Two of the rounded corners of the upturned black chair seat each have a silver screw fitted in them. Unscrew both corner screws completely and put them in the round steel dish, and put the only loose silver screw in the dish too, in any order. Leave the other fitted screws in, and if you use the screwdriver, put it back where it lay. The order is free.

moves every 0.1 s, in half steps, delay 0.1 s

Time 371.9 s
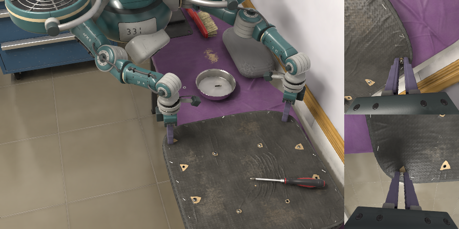C549 R498779463503600496520496402010e453723498 L595779487504600497526502596010e560715534

R507506502495368504500 L503502500492368506500
R505506503495370504500 L503504500494372505500
R505506506498370504500 L501504502494372505500
R502506506497370505500 L501504502494370505500
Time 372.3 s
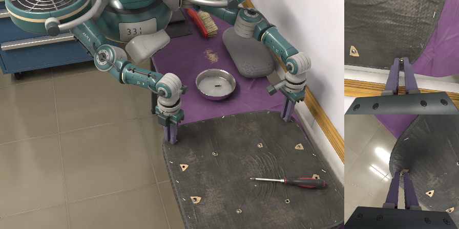C549 R499779462504600495586495450010e452723498 L595778487503600496446505584010e561715534

R502506506497370505500e495492494 L501504502494370505500
R501506507497370505500 L501504502494372505500
R499506508497370505500 L501504502495370504500
R498506507497372505500 L500504503495372504500
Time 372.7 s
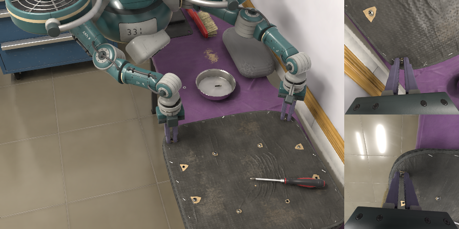C549 R499778462504600495595497531010e451722497 L596778487504600496401504516010e561715535

R497506505498370507500 L500504503494370505500
R495506507496372508500 L500504503494372505500
R494506505495370507500 L500504503494370505500
R493506503495370507500 L498504501495370507500
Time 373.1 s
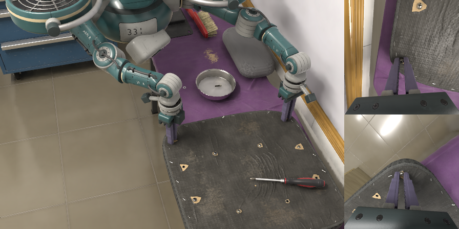C549 R500779462505600496542502591010e451721496 L596778487504600496422501438010e562715535

R493506503496372508500 L498504501494372505500
R493506501493372508500 L498504501494372505500
R493506501495370507500 L498504501494372505500
R493506498495370507500 L497504500495372507500
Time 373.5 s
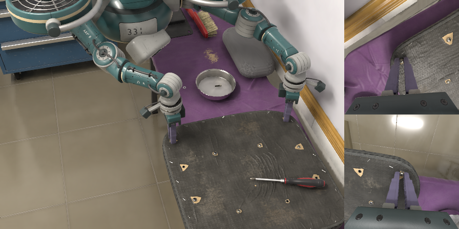C549 R500779463505600497461505592010e451720496 L596778487505600496493496400010e561715535

R493506498494370505500 L497504500495370507500
R495506497494372505500 L497504500494372505500
R496506495494372505500 L497504500494374505500
R496506495492372506500 L497504500494372505500
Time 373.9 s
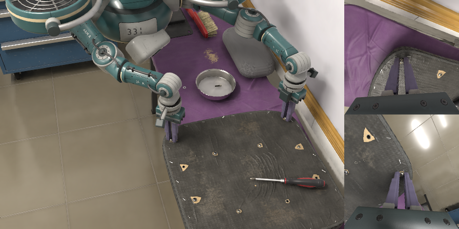C549 R499779464504600498406505532010e451720496 L596778487505600496570494429010e561715535

R498506494493372503514 L499504498495372507514
R498506494493370503508e497494493 L499504498495372507508
R501506494495386504500 L499504498497388505500
R501506494498462501500 L499504498498464501500
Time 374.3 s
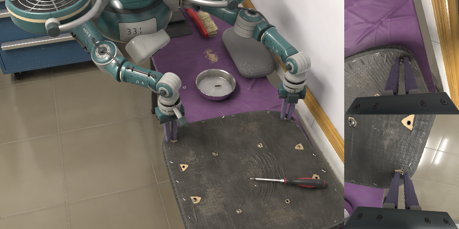C549 R499779463503600497412501452010e450719496 L596778487504600496600496503010e561715534

R503506495500550497500 L500504497502552499500
R497504493502608496500 L500504497503610495500
R496506498503624495500 L499504498503624495500
R497506505505628496500 L498504504505628493500
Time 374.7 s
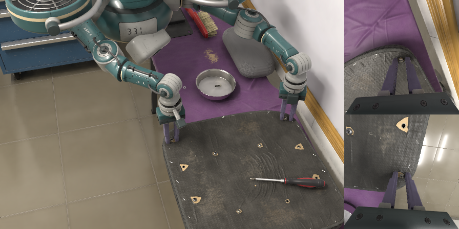C549 R499779462504600496402503481018e451718496 L596778486504600496596495472018e560715534

R499506508505626496500 L501504507506626495500
R502506512506628495500 L502504509508628494500
R502506509505626493500 L503504507505626493500
R505506509507628492500 L503504507505628493500
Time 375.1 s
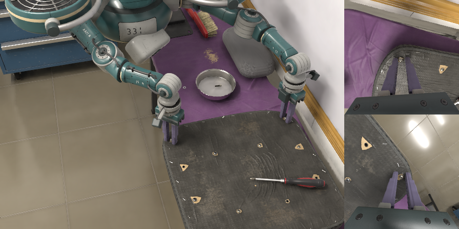C549 R498779462503600496420505560018e451719496 L595778486504600496544495410018e561715534

R506506508505626493500 L505504509505626493500
R509506508505626493500 L506504508507626492500
R507506509505628493500e500502497 L508504507507628492500
R509506508505628493500 L509504505505628493500
